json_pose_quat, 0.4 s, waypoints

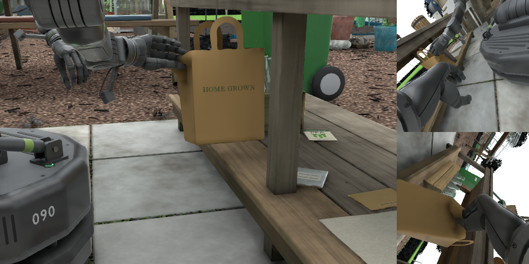R 449 -243 406, 70 -69 -16, 70 71 0, 0, tips 20 40 125, 17 52 126, 5 42 122, -12 47 122, -28 49 109. L 427 117 329, -12 -32 -94, 32 89 -34, 44, tips 15 -17 124, 21 -76 125, 4 -76 125, -12 -77 122, -28 -78 109. Camera -448 -853 550, 81 51 -28, 53 -85 -1
{"right": {"position": [0.449, -0.243, 0.406], "rotation": [0.598, 0.289, 0.706, -0.246], "gripper": 0.000, "thumb": [0.020, 0.040, 0.125], "index": [0.017, 0.052, 0.126], "middle": [0.005, 0.042, 0.122], "ring": [-0.012, 0.047, 0.122], "little": [-0.028, 0.049, 0.109]}, "left": {"position": [0.427, 0.117, 0.329], "rotation": [0.030, -0.169, -0.971, 0.169], "gripper": 0.044, "thumb": [0.015, -0.017, 0.124], "index": [0.021, -0.076, 0.125], "middle": [0.004, -0.076, 0.125], "ring": [-0.012, -0.077, 0.122], "little": [-0.028, -0.078, 0.109]}}

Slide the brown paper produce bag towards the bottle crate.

{"right": {"position": [0.429, -0.231, 0.406], "rotation": [0.595, 0.293, 0.707, -0.246], "thumb": [0.018, 0.063, 0.115], "index": [0.019, 0.036, 0.120], "middle": [0.005, 0.041, 0.122], "ring": [-0.012, 0.048, 0.122], "little": [-0.028, 0.050, 0.109]}, "left": {"position": [0.428, 0.117, 0.329], "rotation": [0.030, -0.169, -0.971, 0.168], "index": [0.021, -0.076, 0.126]}}
